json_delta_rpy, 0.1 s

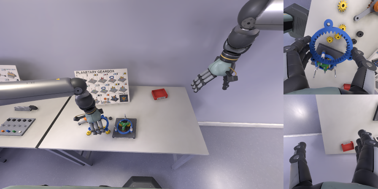R 528 -326 396, 0 0 -100, 0 100 0, 126, tips 0 -75 145, 23 74 147, 0 74 147, -23 74 147. L 451 280 136, -2 0 -100, 94 35 -2, 103, tips 0 61 145, 23 -54 147, 0 -60 147, -23 -56 147. Base. Camera 136 2 752, 68 2 -73, 2 -100 0

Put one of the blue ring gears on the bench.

{"left": {"position": {"x": -4.8, "y": 22.6, "z": -5.6}, "grip": 0.70}}
